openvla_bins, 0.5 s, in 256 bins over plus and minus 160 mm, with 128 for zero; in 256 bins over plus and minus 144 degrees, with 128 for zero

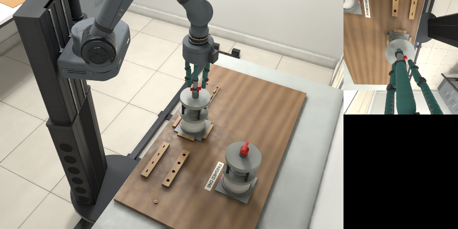R 87 -99 1260, 1 69 72, -93 27 -25, 46. Base. Camera 1070, 0 -70 -72

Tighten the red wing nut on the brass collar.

128 128 128 128 89 88 91 128 128 128
